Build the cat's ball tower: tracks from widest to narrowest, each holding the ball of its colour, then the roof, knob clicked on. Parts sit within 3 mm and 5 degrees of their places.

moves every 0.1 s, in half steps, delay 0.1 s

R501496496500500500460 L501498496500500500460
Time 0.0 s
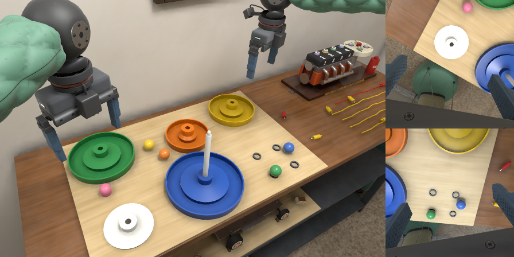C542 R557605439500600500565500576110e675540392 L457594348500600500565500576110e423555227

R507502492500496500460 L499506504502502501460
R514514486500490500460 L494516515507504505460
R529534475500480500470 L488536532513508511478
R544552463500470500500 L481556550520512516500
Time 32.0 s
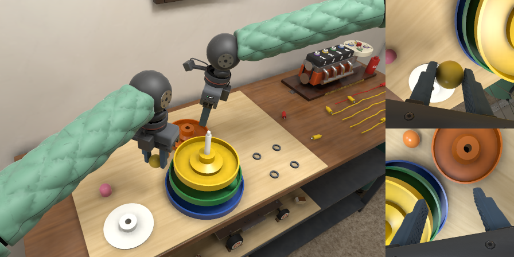C542 R513634417488599503522500598062e635535401 L487632366499600500590501457034e426584255

R447558559496494481500 L533478465499514497500e499500497
R463552540498496489500 L515488482498506499500
R482542519 L508494490500502500500
R496518505
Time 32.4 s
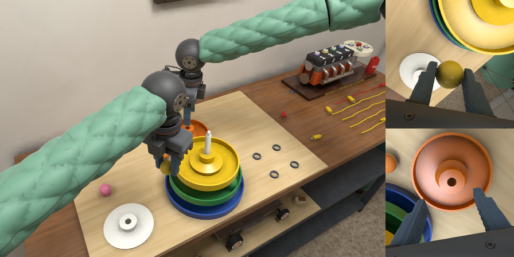C542 R504645428500600499518501598062e619540403 L492629361500600500586500449034e426583254

R501500498
hold
hold
hold
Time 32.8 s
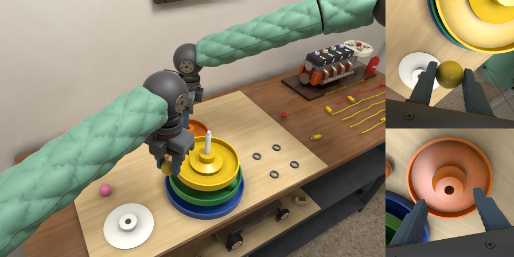C542 R503647429500600500518500598062e618541404 L493629360500600500586500449034e426583254

hold
L503498499
R503496499 L503498499
hold
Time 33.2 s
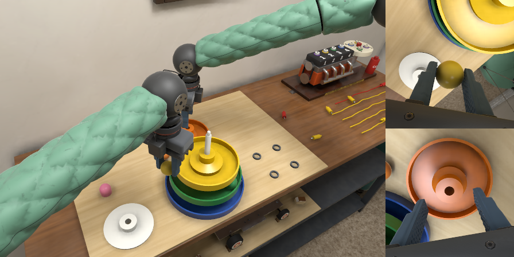C542 R503647429500600500518500598062e618541404 L493629360500600500586500449034e426583254

hold
L499496497
hold
L509498499
R501496496 L525500503
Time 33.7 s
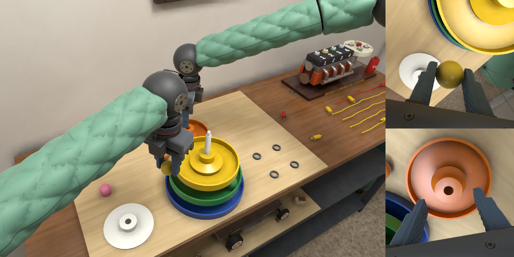C542 R503648429500600500518500598062e618541404 L493629361500600500586500449034e426583254

R501502496 L548508510
R501512496 L571516516
R500530494 L571528516
R500546494 L547540512e520520538
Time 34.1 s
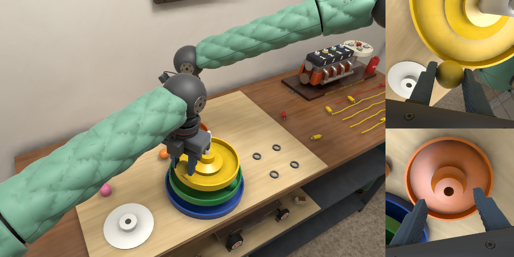C542 R503651429500600500518500598062e617542405 L506633364500600500586500449034e431585263

R498548495 L520540503e509524521
R500536496 L507530498
R500520496 L501516496
hold
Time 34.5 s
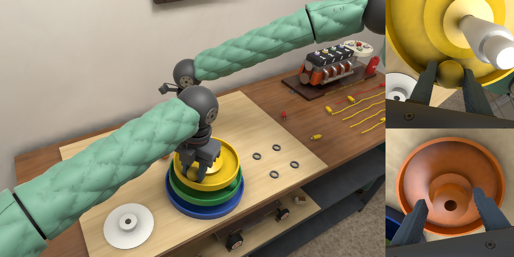C542 R503660428500600500518500598062e614545406 L508640365500600500586500449034e431588265

L501498496
R503494499500500500470 L501498496500500500510
R501496498 L499498497500500500509
R499498497 L499496497
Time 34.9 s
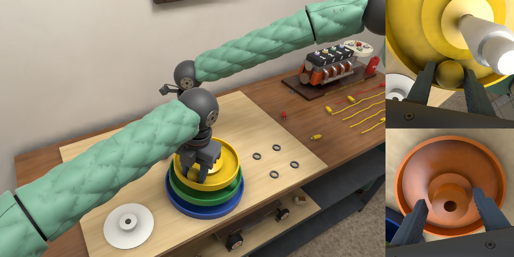C542 R503660428500600500518500598062e614545406 L509641365500600500586500449044e431588265

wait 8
R501498498
hold
hold
R501482496 L501482496
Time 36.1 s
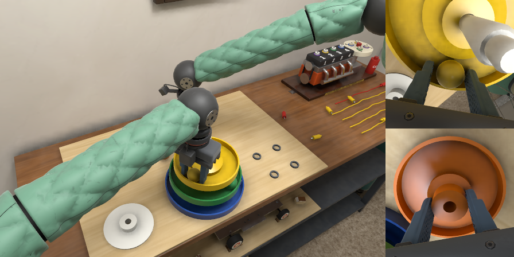C542 R503660428500600500518500598043e614545406 L508640365500600500586500449043e431588265

R501460496 L500464496500500500511
R501426496 L494444493
R500400494 L483434489
R502388490 L454442480
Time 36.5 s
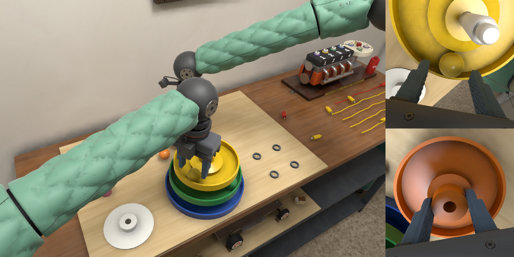C542 R503647428500600500518500598043e618540404 L507631364500600500586500449054e431583263

R504392484 L427462472e474490451
R503392480 L409478465
R506392474 L403488463
R508394467e520496497 L405494463
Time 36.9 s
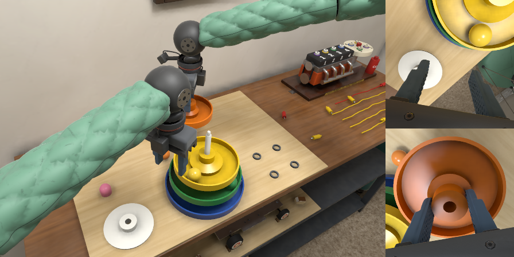C542 R504625424500600500518500598043e624532399 L489625358500600500586500449054e424582250

R512400457e523502500 L406496466
R519410445e520488493 L410498467
R520418431 L414498467
R521430416 L435498473
